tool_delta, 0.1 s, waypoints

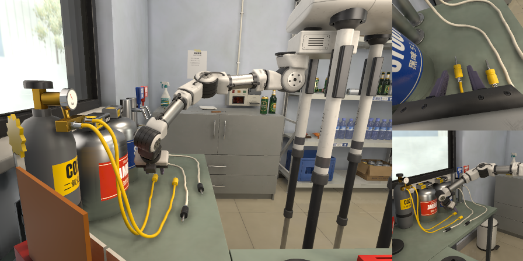R -146 341 791, -3 74 67, 100 1 4, 44. Base. Camera 390, 1 22 98, 100 -3 0

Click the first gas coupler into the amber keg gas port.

R487498524501499499500 B500500500
